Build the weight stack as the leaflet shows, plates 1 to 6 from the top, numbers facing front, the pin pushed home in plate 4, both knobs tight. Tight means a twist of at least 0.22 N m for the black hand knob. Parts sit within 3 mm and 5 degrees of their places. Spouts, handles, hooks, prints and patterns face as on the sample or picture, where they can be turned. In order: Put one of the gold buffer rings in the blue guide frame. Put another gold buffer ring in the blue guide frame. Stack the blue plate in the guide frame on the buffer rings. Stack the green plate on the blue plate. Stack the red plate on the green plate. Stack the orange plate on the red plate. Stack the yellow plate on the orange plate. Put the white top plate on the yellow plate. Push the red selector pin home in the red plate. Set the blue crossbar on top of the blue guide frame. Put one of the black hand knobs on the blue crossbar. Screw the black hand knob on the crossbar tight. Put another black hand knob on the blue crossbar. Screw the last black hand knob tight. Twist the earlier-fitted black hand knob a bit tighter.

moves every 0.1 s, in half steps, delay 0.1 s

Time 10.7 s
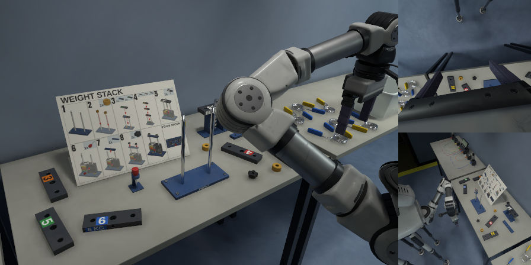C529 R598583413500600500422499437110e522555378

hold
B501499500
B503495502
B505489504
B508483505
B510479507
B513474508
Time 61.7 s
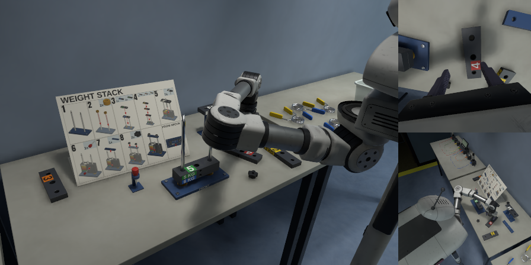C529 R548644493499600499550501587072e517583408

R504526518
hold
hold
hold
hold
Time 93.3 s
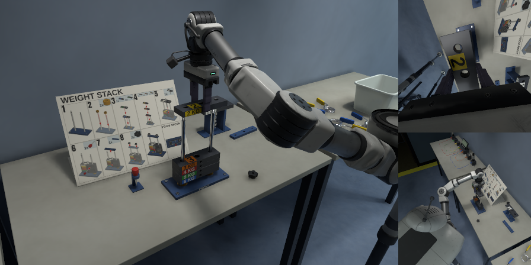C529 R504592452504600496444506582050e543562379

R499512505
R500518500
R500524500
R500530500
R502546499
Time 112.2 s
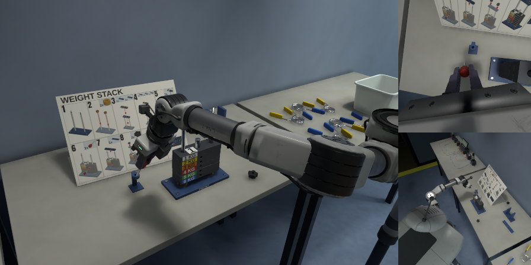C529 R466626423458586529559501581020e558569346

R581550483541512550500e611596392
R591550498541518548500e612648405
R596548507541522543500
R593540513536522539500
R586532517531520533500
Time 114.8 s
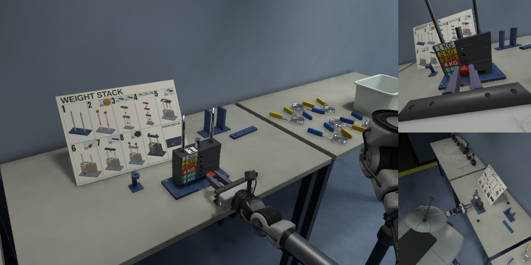C529 R515641438443500582582499557020e607633321

hold
R495500507
R489502513
R484502521
R481502527500498500500
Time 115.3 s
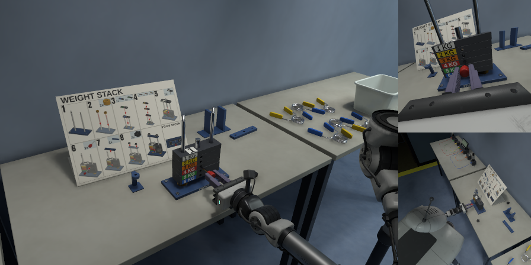C529 R515641440443500582582499557020e606634321

R478502529
R479502531e476534526
R479502531e473528525
R479502528e476530526
R481502527e479530524
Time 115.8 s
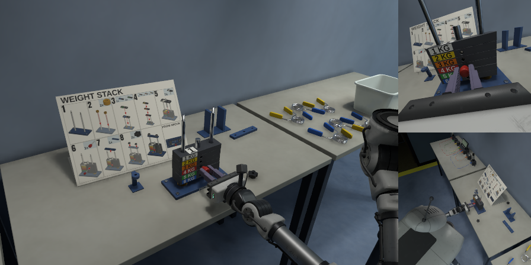C529 R510641446442500582582499558020e600641327

R485502522e481524520
R490502515e487516514
Re492510509
R492500509
hold
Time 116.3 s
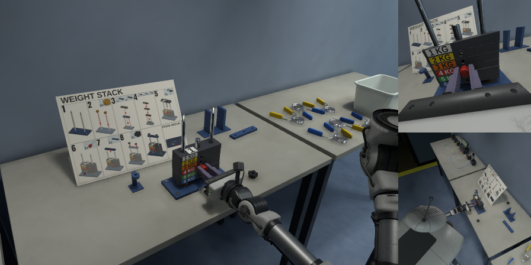C529 R509641448442500582582499558020e598645329

hold
R493500508
R496500505
R498500501
R500500500
R500500500
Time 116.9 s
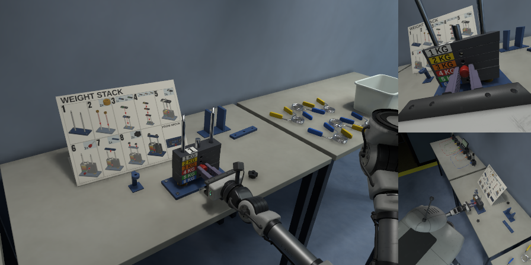C529 R509641448442500582582499558020e598644329

hold
hold
R500500500500500500522
hold
hold
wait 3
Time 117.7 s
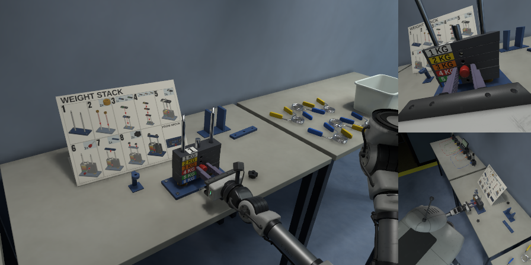C529 R509641448442500582582499558036e598644329

hold
hold
R508500493499502498500
R521500481497504499500
R525498479
Re516492491
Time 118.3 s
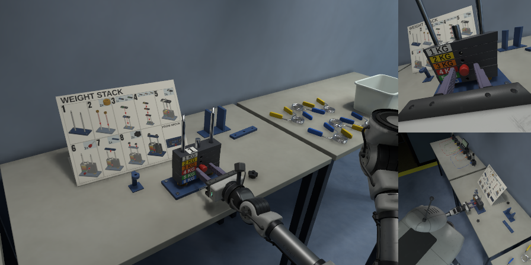C529 R511641446444502583583499556042e600639325

R502500499499500498500e508510502
Re507516508
R500500500e509520508
Re514528513
R507500500497502499510e518526511
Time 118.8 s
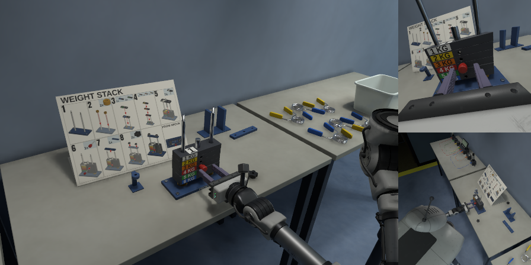C529 R512641445444502583583499556042e602642326

R537494504490512494500e507476484
R568488514481524490500e485414458
R586484536470536488500
R594482563461544485500
R592486583457548486500
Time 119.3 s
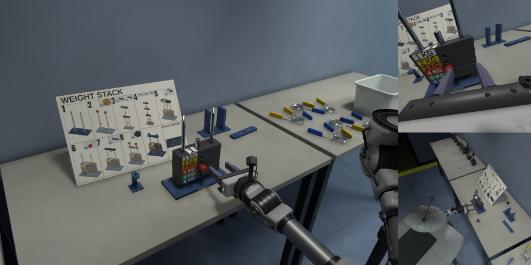C529 R527639450462521590592501538052e595624321

R582490594455548489500
R569496603454548492500
R559502609454548497500
R548506615456546500500
R536510618458544503500
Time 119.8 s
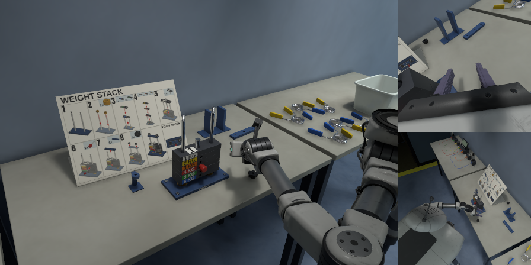C529 R545638473500556583600501499052e562603336

R527514618460542507500
R522516619460542511500
R520520618461540516500
R517522617463540519500
R515524614462540522500
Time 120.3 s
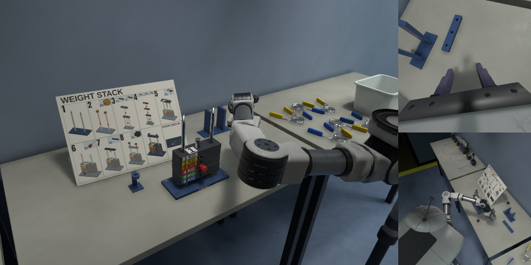C529 R552642503521584551592500461052e534587384

R516526611462540526500
R518526607462540531500
R520526599465538532500
R519520581470534531500
R516516560478526526500
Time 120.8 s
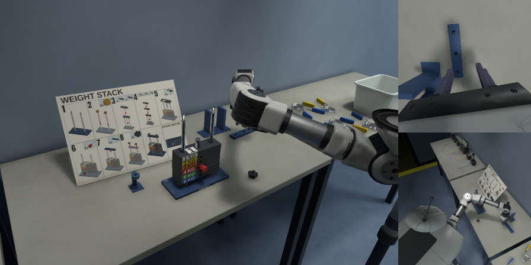C529 R556649532511599512571500430052e540580436

R509510532488514516500
hold
hold
hold
hold
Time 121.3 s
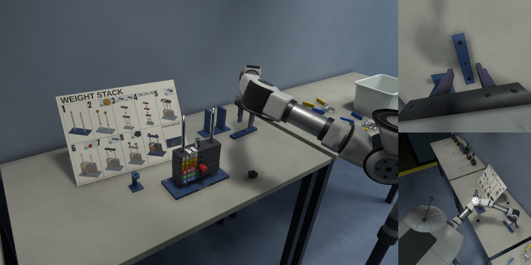C529 R558651540500600500562500421052e547580451

hold
R498500501
R498502501
hold
hold
hold
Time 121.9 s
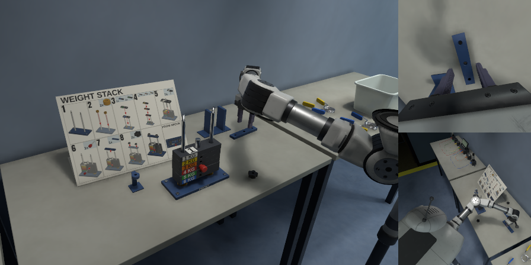C529 R558652540500600500562500421052e547580451

R500514500
R502530499
R501540497
R499542498
R499534498
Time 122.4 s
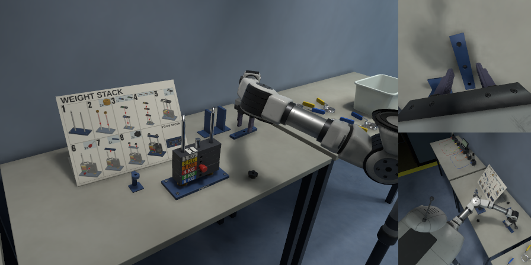C529 R558658540500600500562500421052e547583451

R500524500500500500460
R500514500500502500460
R500506500500500500460
R500500500500500500460
R500500500500500500466
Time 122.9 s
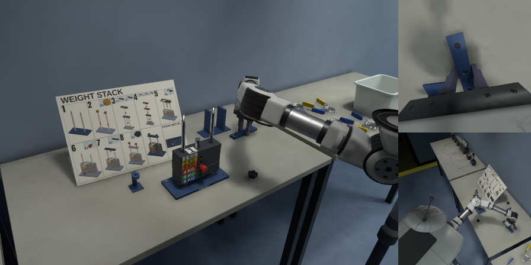C529 R558662539500600500562500421030e547586452

hold
R500496500
R496480498
R493460492
R484440479
R472430463
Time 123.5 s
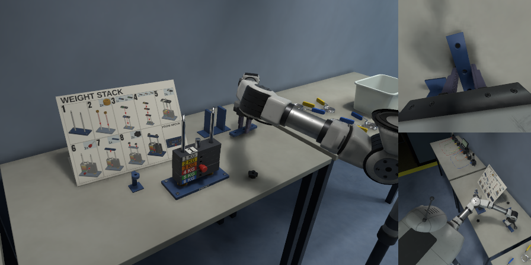C529 R557658538500600500562500421030e546584451

R456426447500502500500
R444426435
R437426428
R433426428
R433428428
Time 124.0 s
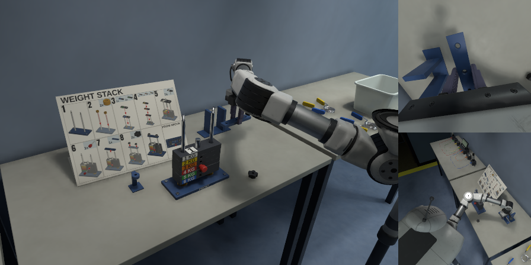C529 R542637521500600501561501421030e540571431

R431428429e488480431
R432428426499502498500e486494432
R433430423
R434432422
R436430421
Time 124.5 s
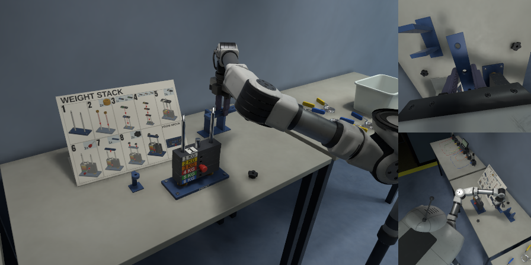C529 R526620503501600501560500420030e538568416

R439432418500502500500
R441434414
R446436411500502500500
R450438409498502501500
R453442407498502501500
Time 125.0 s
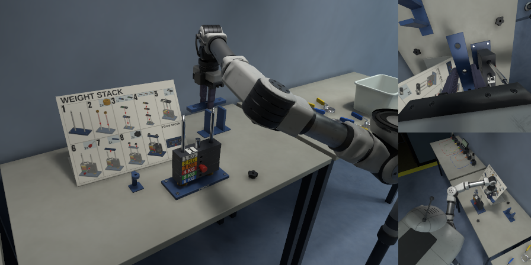C529 R510603481501600501559500419030e539562399

R457444409500504500500
R465452419499504498500
R472462435
R484478465
R496490489
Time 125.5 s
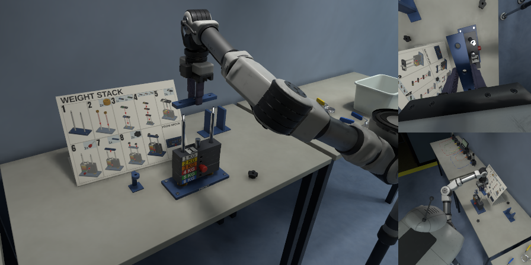C529 R500591460502600500557499418030e543558386

hold
hold
R507500489498500501500
R515504478
R517504474498502501500
R516506475
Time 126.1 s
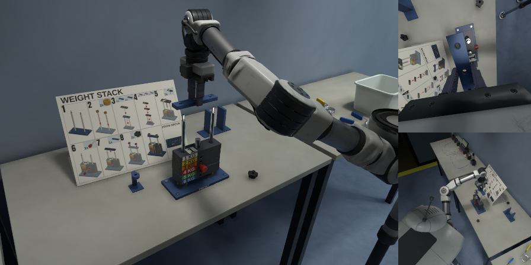C529 R502591458501600499557499418030e544558383

R512508484
R507512492
R502516496
R499518498
R500520500
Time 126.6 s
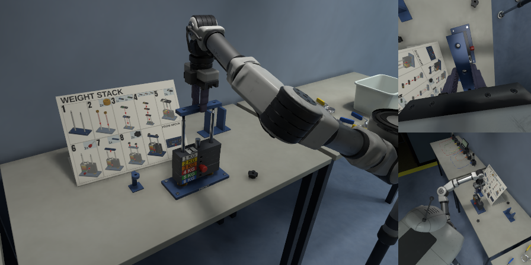C529 R504595454501600499556499417030e545560377

R500520500
R500518500
R500512500
R500506500
hold
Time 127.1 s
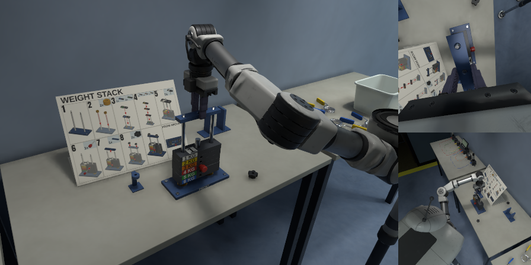C529 R504600454501600499556499417030e544562376

hold
R500502500501500502518
hold
hold
hold
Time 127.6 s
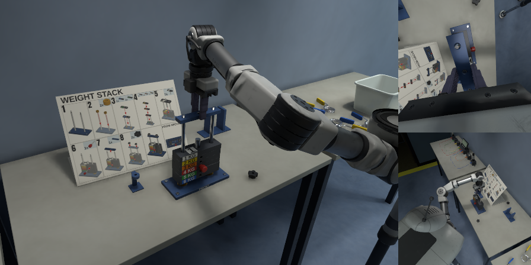C529 R504600454500600500556500417038e544562376

hold
hold
R503490498
R507474496500498500500
R519462489500490500508
R540462481500478500500
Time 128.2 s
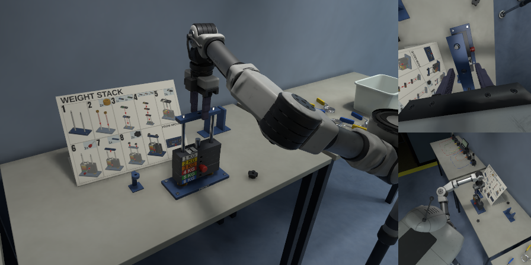C529 R505598453500600500557500418048e545561376

R561474474502466499500
R580494470502454499500e527496447
R585518476502446499500e526504446
R584542489501442497500e515516454
R578560503501440497500e503524468
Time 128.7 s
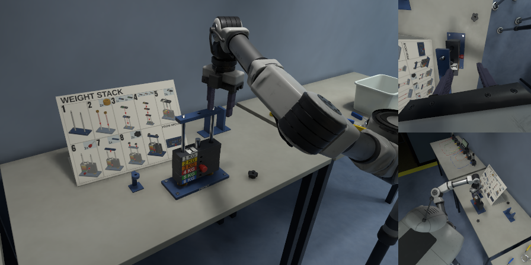C529 R523595447500600501584501446056e552558363

R573576514502440499500e490536483
R564590523502440499500e484538496
R556600530502440499500e481532507
R551604533501440497500e471544517
R548608535501440497500e468540525
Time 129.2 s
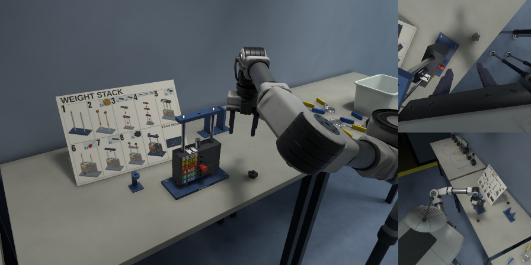C529 R540615451499600501600501492056e549565361

R544610532500442500500e473528529
R541608527500444500500
R538598522500448500500
R533584513500456500500
R523558508500470500500
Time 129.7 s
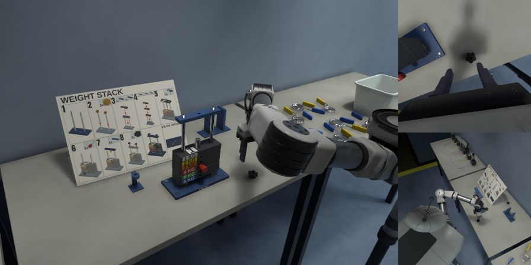C529 R551643459500600500591500542056e542572370

R511526503500486500500
R501504502500496500500
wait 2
R500500500
R500502500
R501514502
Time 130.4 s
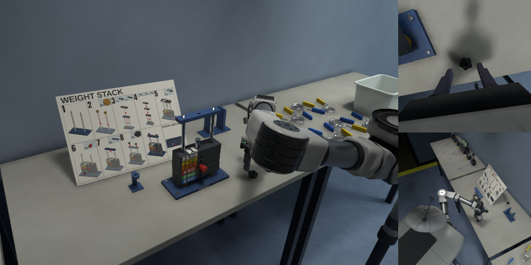C529 R554651460500600500584500554056e541574373

R503528501
R502536499
R500536500
R500530500
R500522500500500500460
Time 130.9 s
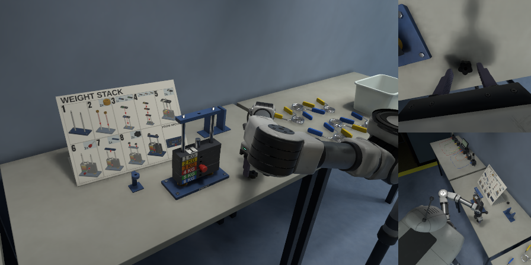C529 R555657460500600500584500554056e539577374

R500512500500502500460
R500504500500500500460
R500500500500500500500
R500500500500500500460
R500500500500500500490
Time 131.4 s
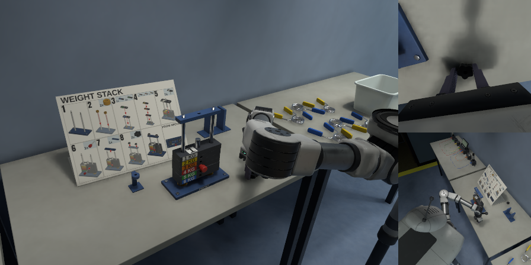C529 R555660460500600500584500554033e539579374

R500496500500500500490
R498478501500498500490
R496454500500492500500
R487428501500480500500
R479408503500470500500
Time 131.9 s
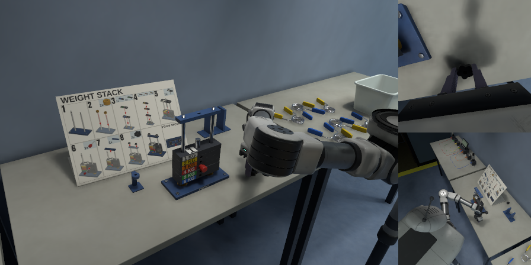C529 R554654460500600500582500557033e541574373

R471394505502456499500e513478490
R467384507502448499500e509484492
R466380508499444498500e504486502
R463378508500446500500e506476510
R456380507500446500500e511460512
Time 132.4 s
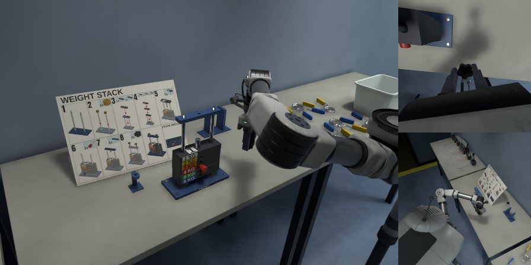C529 R547628462500600500555500584033e543569371

R447382505500446500500e516450516
R439390503500448500500e506470522
R433402500500450500500e502478524
R436420498500456500500e508472521
R444438495499464503500e510468517
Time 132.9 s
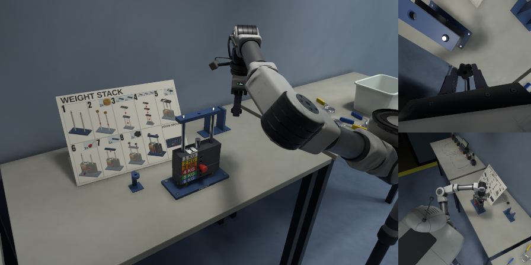C529 R532598463500600500509500600033e545560376

R467464498499480503500
R488488500
hold
hold
R483504498
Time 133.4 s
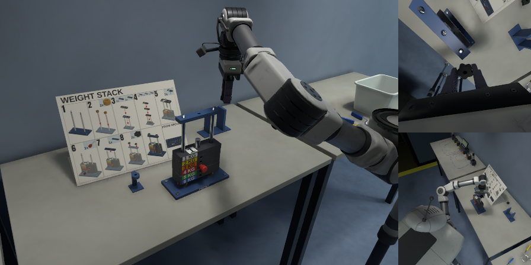C529 R525589462499600500493500600033e546556378

R467506496500498500500
R462510494
R465510495
R473510497
R483510498
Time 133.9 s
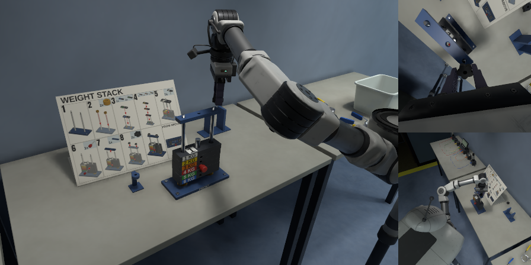C529 R518591461500600500492500600033e545557379

R493512500
R498514501
R501514502
R500510500500502500500
R499508498500514500500
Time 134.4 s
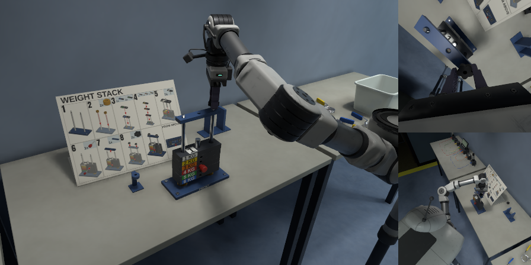C529 R515594461499600500492500600033e544559379

R499504498500534500500
R499504498500570500500
R499504498500602500500
R499506498500618500500
R499506498498620501500e489526502
